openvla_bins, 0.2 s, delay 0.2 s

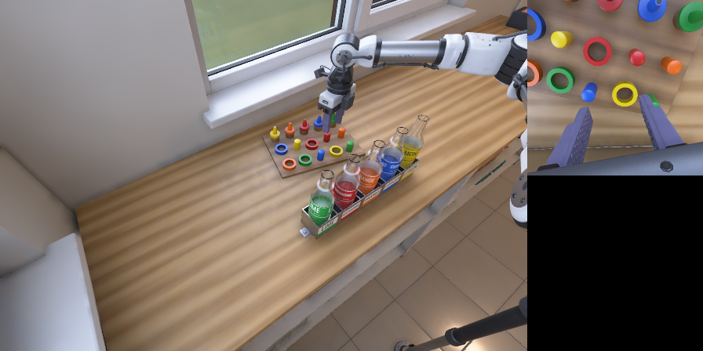R 212 -159 827, 5 66 75, 71 -55 44, 53. Base. Camera 661, -4 -65 -76

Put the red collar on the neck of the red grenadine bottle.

119 129 135 128 126 126 122 128 128 128
